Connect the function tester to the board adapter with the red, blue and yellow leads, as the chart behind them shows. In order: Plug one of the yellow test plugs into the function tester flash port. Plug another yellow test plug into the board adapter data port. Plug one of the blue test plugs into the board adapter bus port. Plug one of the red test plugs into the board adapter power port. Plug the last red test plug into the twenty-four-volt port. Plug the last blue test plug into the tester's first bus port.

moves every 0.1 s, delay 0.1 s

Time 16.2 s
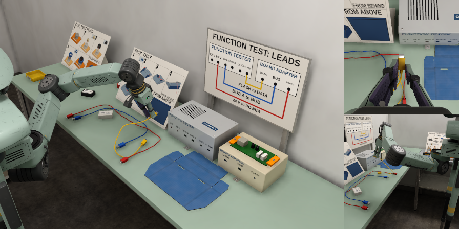C533 R486690542528593526568500427016e387662550

R544500464e547490489
R544500464e547492487
R543503465
R544507466
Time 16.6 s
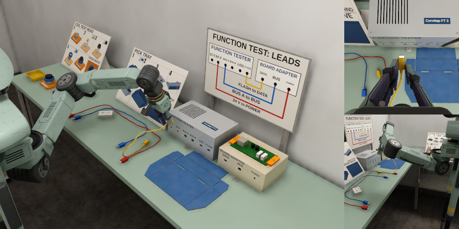C533 R504690527528593526568500427016e407658544

R544513467
R543519469500500499500
R540527474
R537534479
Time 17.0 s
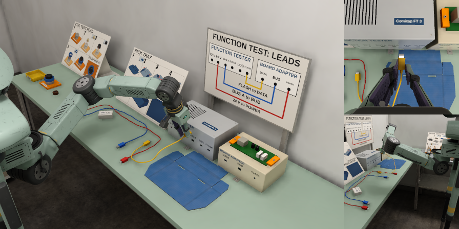C533 R522697515528593526568500427016e425660537

R530538486
R522538491
R514531496
R508521499
